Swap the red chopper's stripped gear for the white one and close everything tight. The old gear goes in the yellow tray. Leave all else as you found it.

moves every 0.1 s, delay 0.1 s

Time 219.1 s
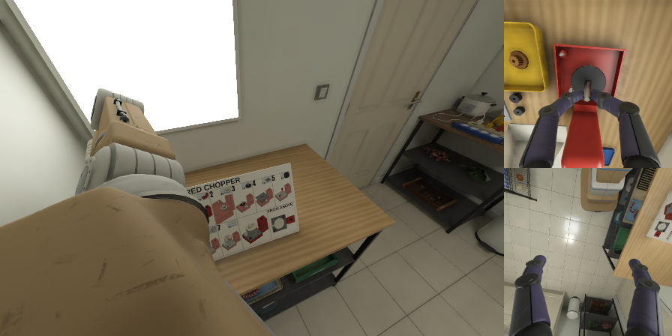C540 R600540256500600499446500584126t500426646i500574647e562482209 L385655367501600500456500590006t500510645i500488646e421544351 E557540

L501503499
L500503499
L500503498
L500503498
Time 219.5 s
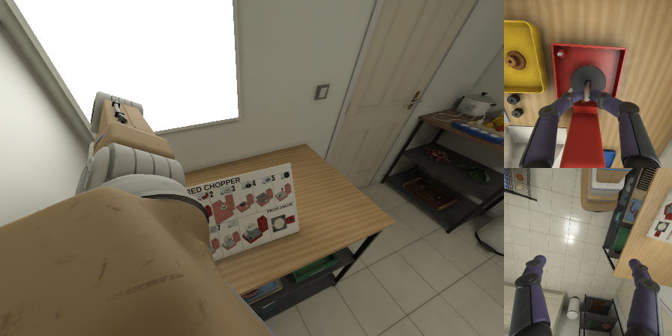C540 R600540256500600499446500584126t500426646i500574647e562482209 L385657367501600500457500590006t500510645i500488646e420545350 E557540

L500503498
L500503499
L500503499
L500503499
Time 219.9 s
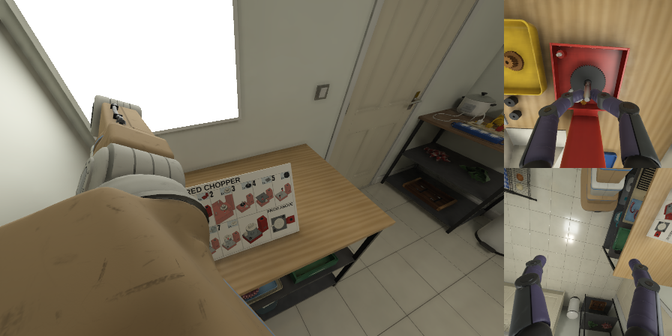C540 R600540256500600500446500584126t500426646i500574647e563482209 L385659367501600500457500590006t500510645i500488646e419547350 E557540

L500503498
L500502498
hold
L500498499
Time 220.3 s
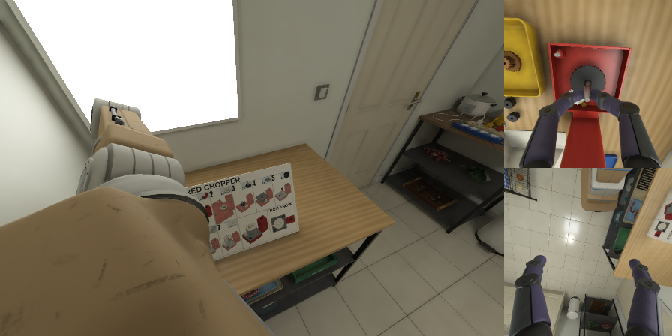C540 R600540256500600500446500584126t500426646i500574647e562482209 L385661367501600500457500590006t500510645i500488646e419548349 E557540

hold
hold
hold
Li500524488
hold
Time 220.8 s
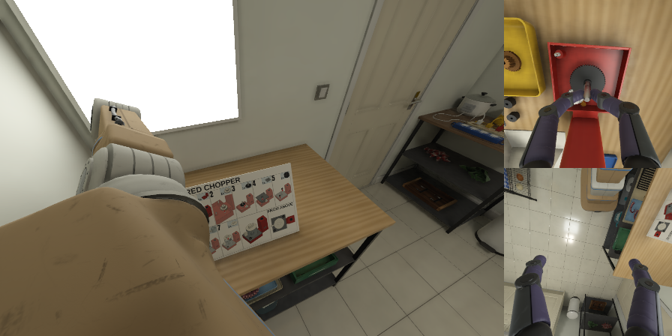C540 R600540256500600499446500584126t500426646i500574647e562482209 L385661367501600500457500590006t500510645i500488646e419548349 E557540

Lt500488495i500520491
Lt500495498i500508497
Lt500501500i500499500
Lt500503500i500497500
L500498498t500505500i500495500
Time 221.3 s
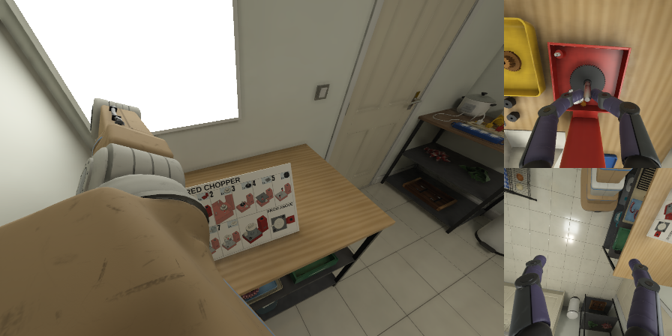C540 R600540256500600500446500584126t500426646i500574647e562482209 L385661368501600500457500590009t500512646i500486647e419548349 E557540

L500494498t500516500i500485500
L499489498t500517500i500484500
L499484498t500512500i500489500
L501481498i500495500
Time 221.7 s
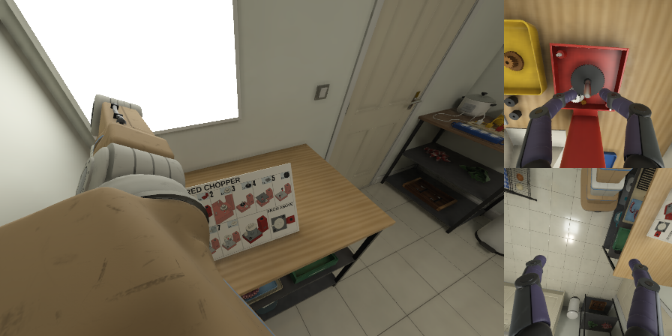C540 R600540256500600499446500584126t500426646i500574647e563482209 L385658367500600500457500590039t500528646i500473647e420546350 E557540

L505480492
L511482483
L520489471500501500500
L528498461500502500500
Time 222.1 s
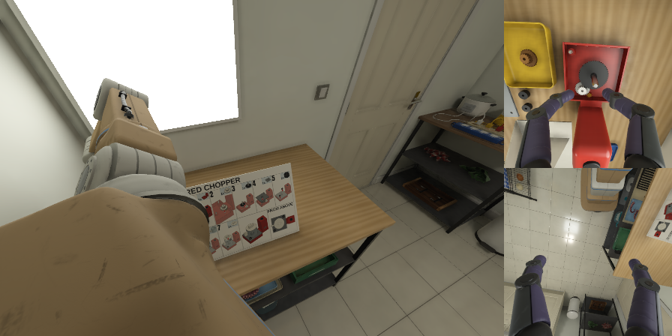C540 R600540256500600499446500584126t500426646i500574647e563482209 L388651363500600500457500590043t500530646i500470647e424540353 E557540

L532506456
L533510454
L532511454499502499500
L533512453
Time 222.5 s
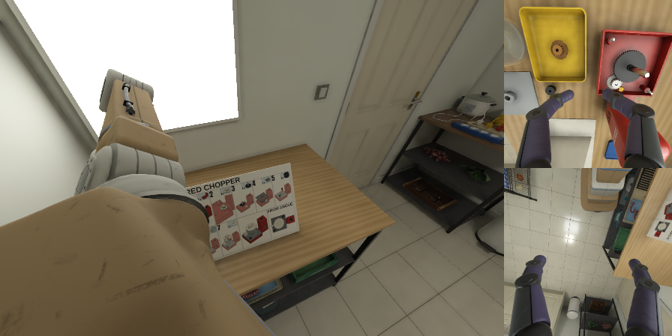C540 R600540256500600499446500584126t500426646i500574647e562482209 L402654345500600501458499591044t500530646i500470647e427536355 E557540

L532512454500501500500
L532512454500501500500
L533512455
L532512455500501500500
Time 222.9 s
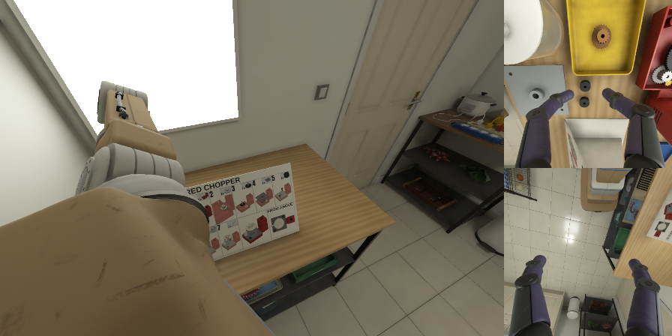C540 R600540256500600499446500584126t500426646i500574647e562482209 L416660326500600501460499592044t500530646i500470647e424540353 E557540

L532512454500502500500
L531512456
L527510463
L519506473500501500500
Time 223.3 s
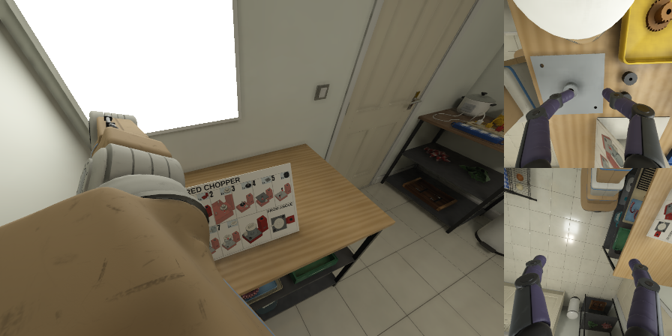C540 R600540256500600499446500584126t500426646i500574647e562482209 L429665308500600501462499593044t500530646i500470647e416553347 E557540

L510503484
L504501492
hold
hold
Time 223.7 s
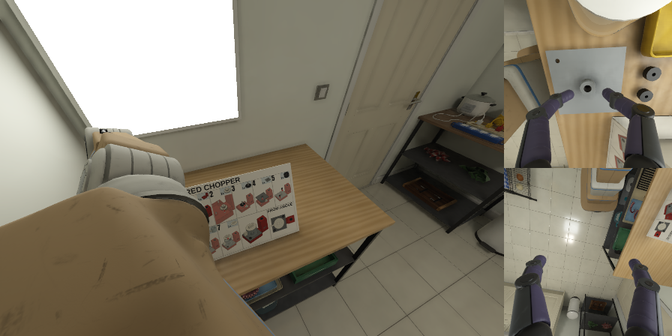C540 R600540256500600499446500584126t500426646i500574647e562482210 L433667302500600500463499593044t500530646i500470647e414560342 E557540

hold
L501507498
L503515497499499499500
L503517497
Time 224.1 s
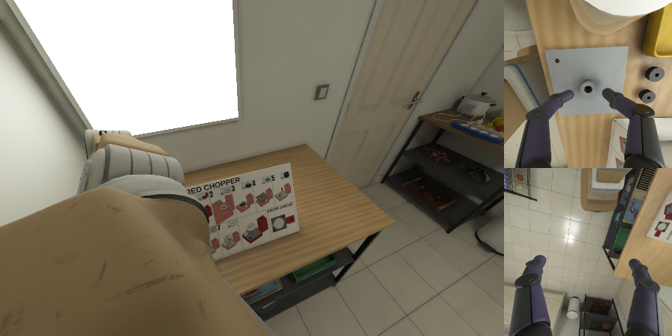C540 R600540256500600499446500584126t500426646i500574647e562482209 L434669302500600500463500593044t500530646i500470647e413561342 E557540

L501513497500500500500
L500507498
hold
L499499499
